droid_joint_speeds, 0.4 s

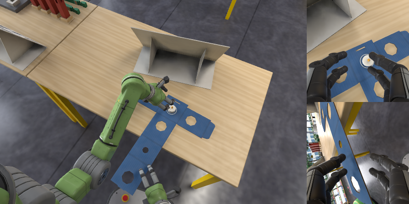R joints -69 -50 3 134 -22 -48 -123, 259 5 3, 61 54 -59, -44 -39 -81, 50, tips 18 -33 147, 18 33 146, -18 33 146, -18 -33 146. L joints -10 -4 42 79 52 -106 96, 588 25 84, 42 -40 -82, -67 -74 2, 46, tips 18 31 146, 18 -31 147, -18 -30 147, -18 31 147. Torso joints 648. Base. Camera 165 -45 851, 44 14 -89, 30 -95 1

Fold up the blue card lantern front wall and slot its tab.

[-0.09, 0.21, 0.12, -0.09, 0.14, -0.29, 0.01, 0.60, 0.000, 0.000, 0.000, 0.000, 0.000, 0.000, 0.000, 0.000, 0.000, 0.000, 0.000, 0.000, 0.57, 0.54, -0.16, -0.69, 1.16, -0.67, -1.21, 0.64, 0.000, 0.000, 0.000, 0.000, 0.000, 0.000, 0.000, 0.000, 0.000, 0.000, 0.000, 0.000, 0.000, 0.000, 0.000, 0.000]
